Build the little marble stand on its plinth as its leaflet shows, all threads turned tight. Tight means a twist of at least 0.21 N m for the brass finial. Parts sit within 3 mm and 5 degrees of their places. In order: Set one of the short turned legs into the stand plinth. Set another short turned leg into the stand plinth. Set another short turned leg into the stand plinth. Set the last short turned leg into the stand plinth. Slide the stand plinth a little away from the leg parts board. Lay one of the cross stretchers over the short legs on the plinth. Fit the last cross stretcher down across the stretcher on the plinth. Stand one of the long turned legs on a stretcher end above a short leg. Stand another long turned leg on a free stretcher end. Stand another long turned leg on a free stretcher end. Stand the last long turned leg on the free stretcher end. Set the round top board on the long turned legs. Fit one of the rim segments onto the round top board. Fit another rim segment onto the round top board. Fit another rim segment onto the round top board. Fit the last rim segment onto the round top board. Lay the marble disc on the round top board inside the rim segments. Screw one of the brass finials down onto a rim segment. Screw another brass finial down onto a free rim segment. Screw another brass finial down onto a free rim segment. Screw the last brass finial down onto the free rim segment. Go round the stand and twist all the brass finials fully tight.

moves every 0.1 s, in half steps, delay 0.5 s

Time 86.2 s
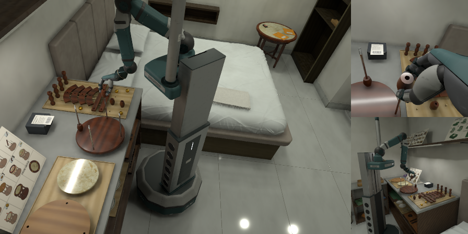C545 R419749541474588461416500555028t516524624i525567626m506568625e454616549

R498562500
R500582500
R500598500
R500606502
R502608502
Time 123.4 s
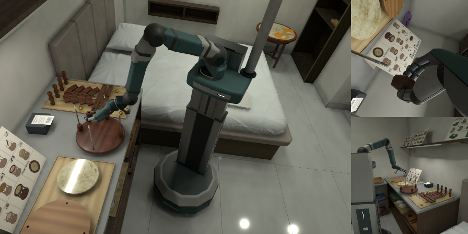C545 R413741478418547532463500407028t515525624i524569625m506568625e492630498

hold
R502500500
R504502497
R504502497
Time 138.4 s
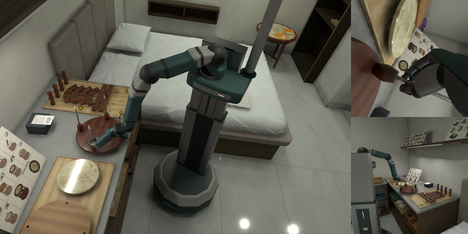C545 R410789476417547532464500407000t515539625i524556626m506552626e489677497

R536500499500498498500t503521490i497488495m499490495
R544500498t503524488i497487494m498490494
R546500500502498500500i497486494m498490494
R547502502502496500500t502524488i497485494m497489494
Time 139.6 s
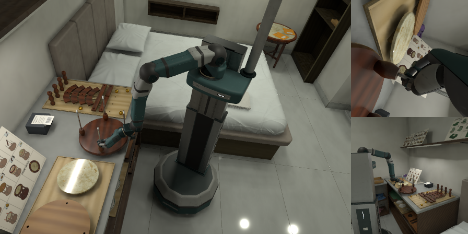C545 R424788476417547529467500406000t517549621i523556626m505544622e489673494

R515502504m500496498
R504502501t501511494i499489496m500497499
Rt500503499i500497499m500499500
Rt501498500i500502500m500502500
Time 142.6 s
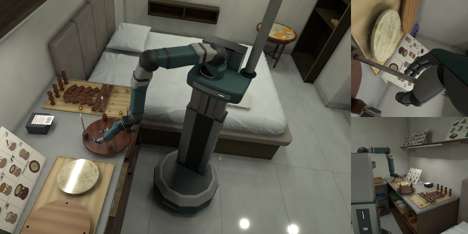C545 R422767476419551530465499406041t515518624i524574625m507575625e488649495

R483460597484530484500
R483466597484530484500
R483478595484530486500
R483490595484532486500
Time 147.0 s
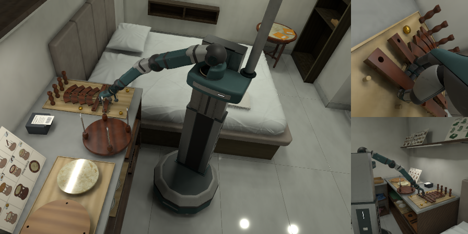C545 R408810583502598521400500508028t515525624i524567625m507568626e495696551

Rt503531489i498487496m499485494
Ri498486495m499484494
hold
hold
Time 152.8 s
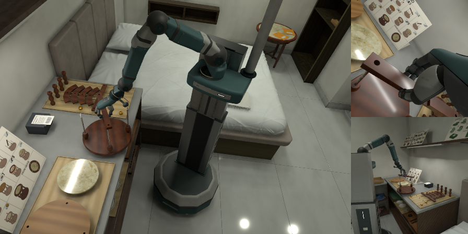C545 R430751493498600504403499475024t512526624i524564625m506566625e494619509

R500494498
R497496496498502498500
R497498496496504499500
R497500496
hold
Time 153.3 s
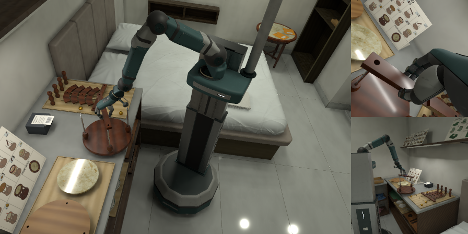C545 R430751493498600504403499475024t513526624i524564625m506566625e494618509

hold
hold
hold
R500504500t505530489m500485494
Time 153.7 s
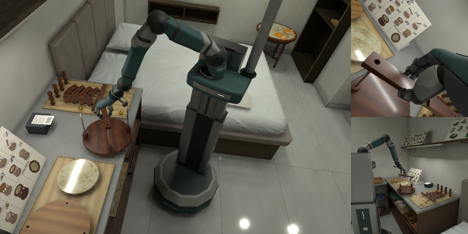C545 R430750492498600503403499476024t514526624i524564625m506566625e494618509

R500508500
R500510498
R500510498
R500500500
R500496498
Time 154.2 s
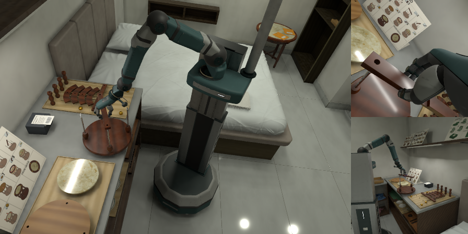C545 R429751492498600502403499476024t514526624i524564625m506566625e494619509

hold
hold
hold
hold
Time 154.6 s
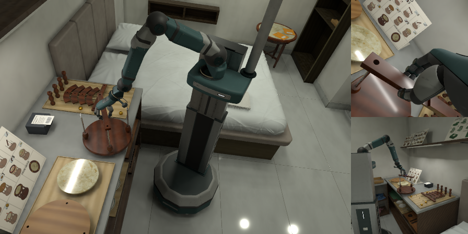C545 R429752492498600503403499476024t514526624i524564625m508566625e494620509

R500494498
R502490498
R502492500498504498500
R505498503495506497500
R503500504497504496500
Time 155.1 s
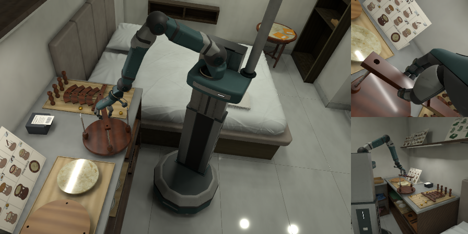C545 R429751492498600502403499476024t515526624i524564625m508566625e494619509

hold
hold
hold
hold
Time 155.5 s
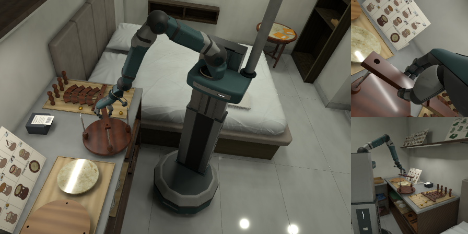C545 R430750493500600501402500479024t515526624i524564625m508566625e494618509

hold
R500502498
R502506498t505530489i497486495m498486495
R502510498
R500510500
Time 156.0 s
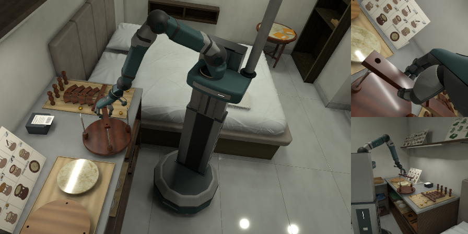C545 R430750493500600501402500479024t515526624i524564625m508566625e494618509

R500510500
R500510500
R502510500
R502510500
R500512500
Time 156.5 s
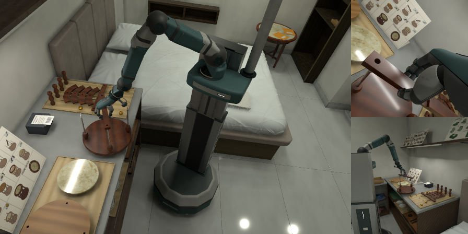C545 R430752493500600501402500479024t515526624i523565625m506566625e494619509

R500512500
R500508500
hold
hold
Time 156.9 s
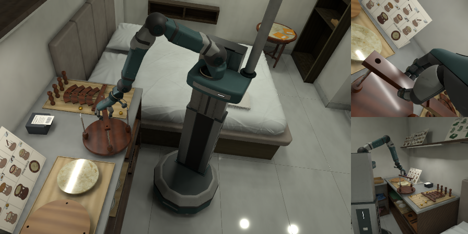C545 R430754493500600501402500479024t515526624i523565625m506566625e493621509

hold
R500508500
R500522500
R500542500
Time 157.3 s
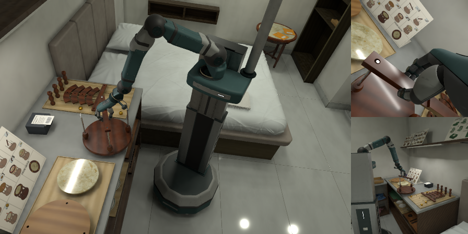C545 R430756493500600501402500479024t515526624i523565625m506566625e492622509

R500556500
R502568500
R502574500
R500574500
R500572500
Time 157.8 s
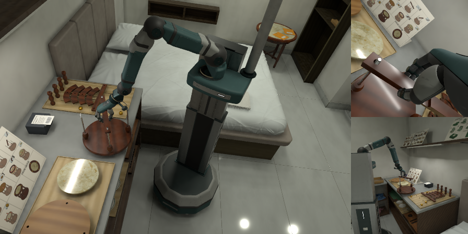C545 R430760493500600501402500479024t515526624i523565625m506566625e490626509

R500566500
R502556500
R502540502
R500528502
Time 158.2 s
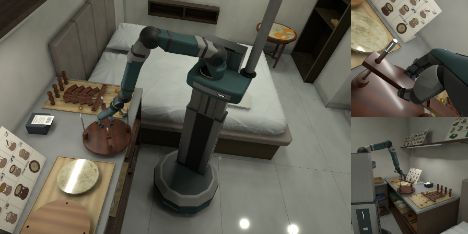C545 R430775493501600501402501479024t515526624i523565625m506566625e486639508

R500520500
R500516500t503523493i499489497m500489497
R500510500t501508498i500496499m500496499
Rt500499500i500501500m500501500
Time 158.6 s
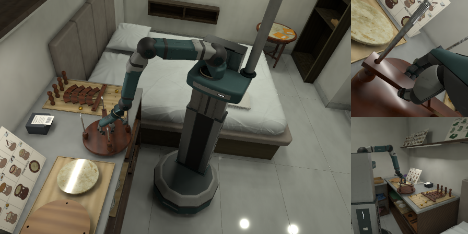C545 R430787493500600501402501479024t515526624i523565625m506566625e484651507

Rt500497500i500503500m500503500
Rt500495500i499505500m500505500
Rt501492500i500510500m500510500
Ri500508500m500507500
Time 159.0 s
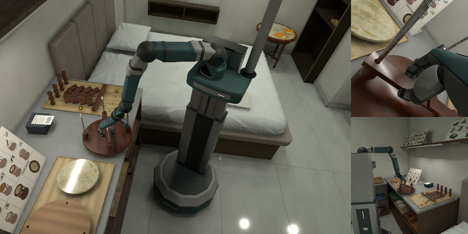C545 R430791493500600501402501479025t514526624i523565625m507567626e484654507

Rt501497500i501505500m500503500
hold
Rt500501500
hold
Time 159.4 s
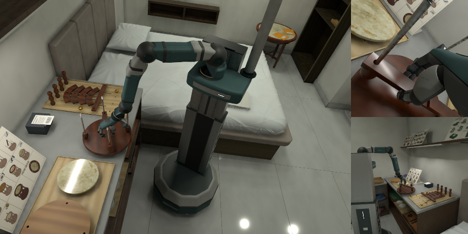C545 R430791493500600501402500479035t514521624i523571626m507572626e484654507

hold
R500490500
R500476500
R500454500
R500434500
R500412500
R500398500
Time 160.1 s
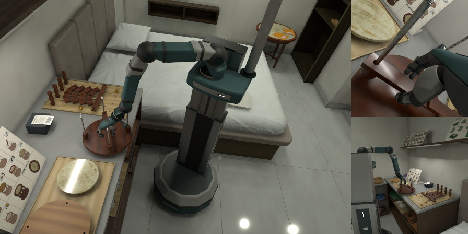C545 R430791493500600501402500479042t515518624i524575626m507575626e484654507

R500390500
R500390500
R500404500
R500420500
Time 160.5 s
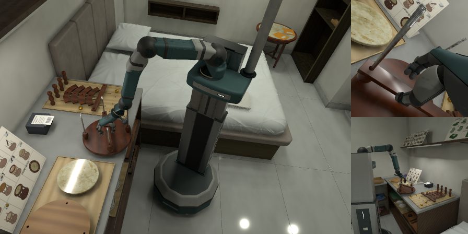C545 R430780493500600501402500479042t515518624i524575626m507575626e486641508

R500446500
R500466500
R500486500
R500496500
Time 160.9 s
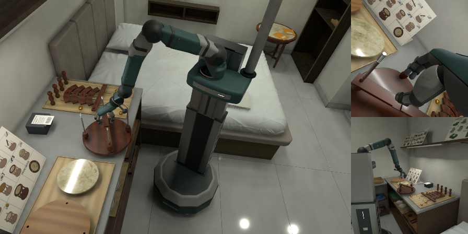C545 R430757493500600501402500479042t515518624i524575626m507575626e492622509

hold
hold
R500504500
R500514500e500514500
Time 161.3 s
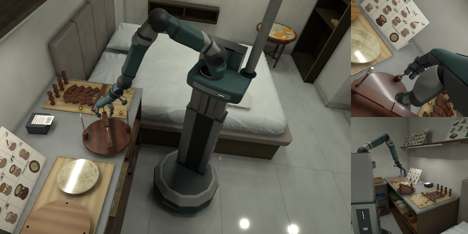C545 R430747493500600501402500479042t515518624i524575626m507575626e496615510

R500528500e500528500
R500542500e500542500
R500552500e496550501
R500552500e496550501
R500546500e498544500
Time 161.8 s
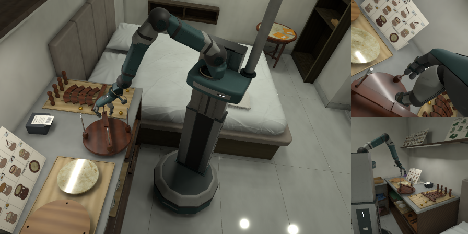C545 R430747493500600501402500479042t515518624i524575626m507575626e496617510

R500540500e500540500
R500540500e500540500
R500538500e500540500
R500538500e502538500
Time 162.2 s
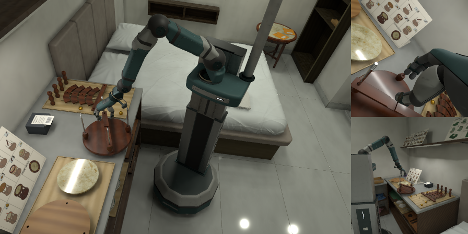C545 R430757493500600501402501479042t515518624i524575626m507575626e495626509

R500540500e502540500
R500542500e500542500
R500538500e502538500
R500528500e506530501
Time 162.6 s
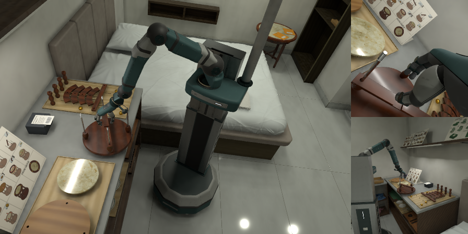C545 R430766493500600501402500479042t515518624i524575626m507575626e495635509

hold
hold
hold
hold
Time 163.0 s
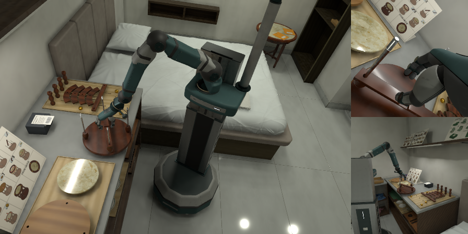C545 R430774493500600501402500479042t515518624i524575626m507575626e495643509

hold
R495500507500502500500i500499500m500499500
R484496516t500505499i500497499m500497499
R468490531502504500500t500501500i500499500m500499500
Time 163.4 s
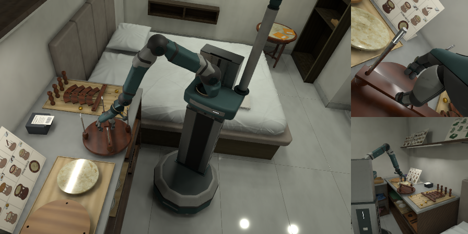C545 R430777493500600501402500479042t515518624i524575626m507575626e496645510

R454484545502506502500t500505500i500498500m500497500
R442480562502508502500t500499500i500501500m499500500
R434478576504510501500t500500501i500499500
R431478586504510501500t500499500m500501500
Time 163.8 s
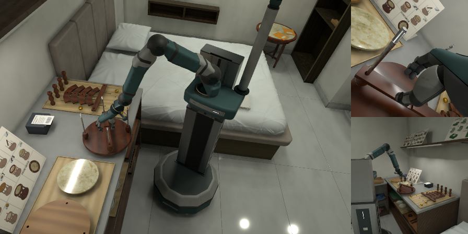C545 R429777493500600501402500480042t515518624i524575626m507575626e495645510

R436482591504510501500
R440488597506510501500
R445492600506510501500
R449494604506510501500
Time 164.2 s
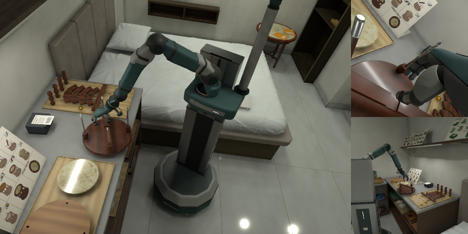C545 R419773504500600503401500485037t515521624i524574625m506572625e494647517

R456498607506508501500
R458500607506508501500
R460504606506508501500
R464514608506508501500
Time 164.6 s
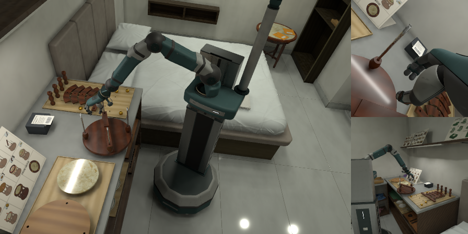C545 R405770522500600507400500492038t515520624i524573625m507573625e491651526

R470526607506508501500
R479544602506506501500
R491560594506506501500
R501574583506506501500
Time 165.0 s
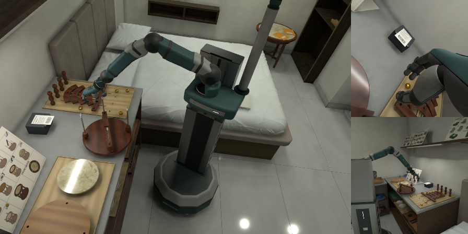C545 R396770544500599511400500498038t515520624i524573625m507573625e489658535

R510580571506504501500
R514578557504504501500
R514566543504504501500
R510546529
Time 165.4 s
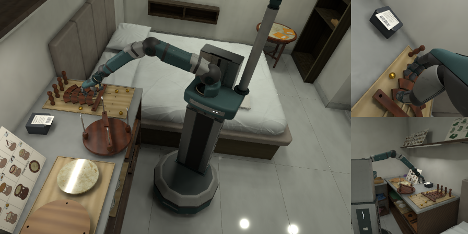C545 R390776565501599515400501504038t515520624i524573625m507573625e486672545

R508528517
R505512507
R503504504
hold
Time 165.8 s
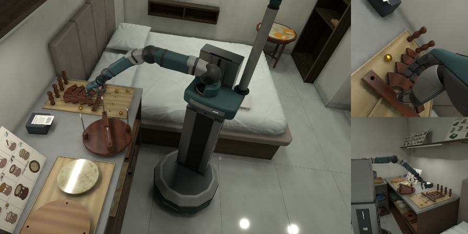C545 R392794580502598518400500507038t515520624i524573625m507573625e486687550

R500500500
R500502498
R500510498
R500520500
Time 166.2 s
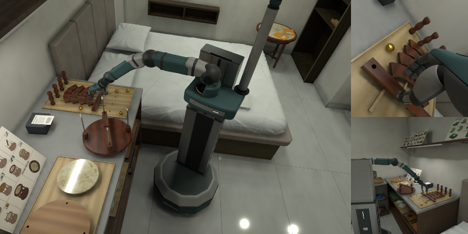C545 R393797582501598519400500508038t515520624i524573625m507573625e487690552

R500536500
R502548500
R504544499
R508534501
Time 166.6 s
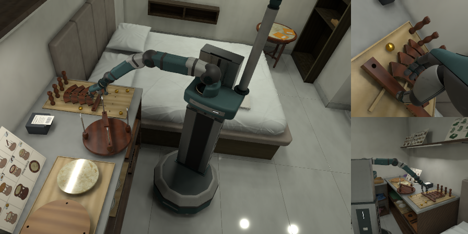C545 R393798582501598519400500508038t515520624i524573625m507573625e487691551

R512522500
R514514498i500501500
R510506499500500500500
hold
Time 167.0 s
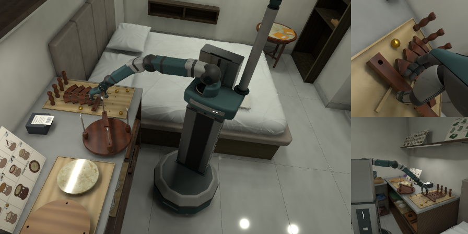C545 R393807582502598519400500508038t515520624i524573625m507573625e487700551

Ri500499500
Rt500505500i500495500m500495500
hold
Ri500495500m500495500
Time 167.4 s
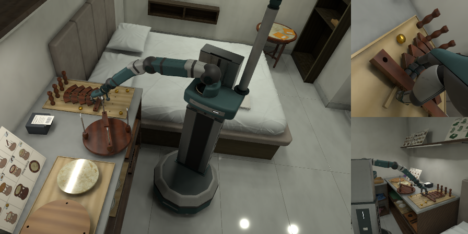C545 R395809582501598519400499508039t515520624i524575625m507573625e488700552

Rt500504500i500495500m500494500
Rt500501500i500495500m500499500
Rt500499500i500494500
Ri500494500
Rt500499500i500494500
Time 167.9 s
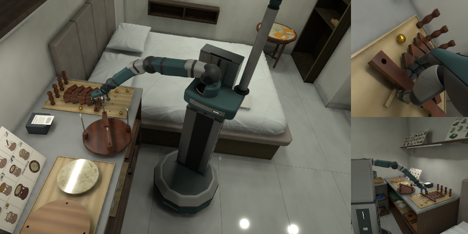C545 R395809582501598519400499508031t515524624i524572626m507570626e488700552

Ri500493499
Ri500495499
Rt501512498i499494498m500494498
Rt502524494i498490497m499489496
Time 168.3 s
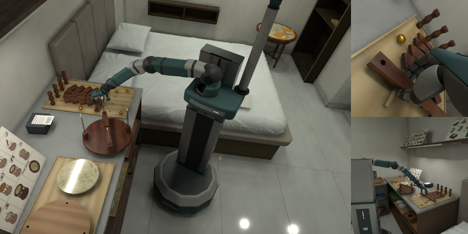C545 R395809582501598519400499508029t515524624i524568626m507569626e488700552

Rt503532489i498485495m499486494
Rt503529490
Rt503529489i498483494m499485494
hold
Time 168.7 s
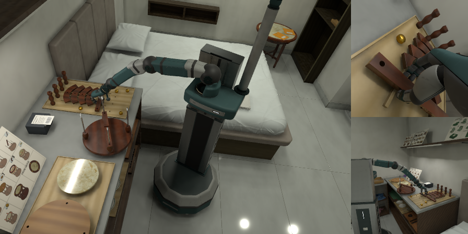C545 R395809582501598519400499508029t515523625i524564626m507568626e488700552

hold
R504496499
R504484499
R500462500t503526491i498485495m500487495
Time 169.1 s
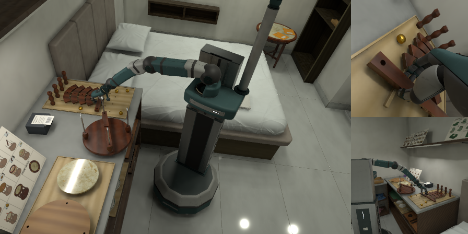C545 R395809582501598519400499508024t515526624i524564626m506566625e488700552

R498440500t502521494i498488497m500490497
R500418500t502522493i498487496m500489496
R500404502t503525492i497485495m499488495
R500396502t503528490i497484494m499486494
R500394502t503529490i497483495m499485494
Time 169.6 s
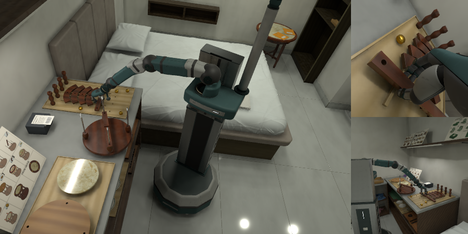C545 R396806582501598519400500508024t515526624i524564625m506566625e487696552

R500394502
R502394502
R500392502
R500394502
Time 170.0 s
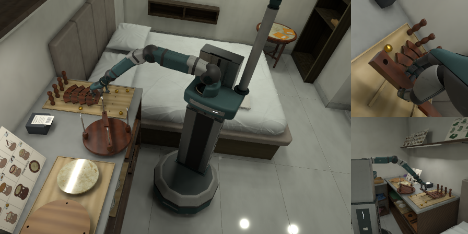C545 R396785582501598519400499508024t515526624i523564626m506566625e487678552

R500396502
R500400502
R500412502
R502430500
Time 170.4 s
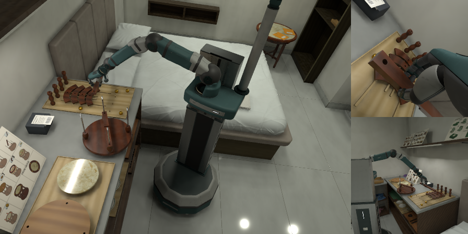C545 R396763582501598519400500508024t515526624i523564626m506566625e491661550

R500452500
R500470500
R500486502
hold
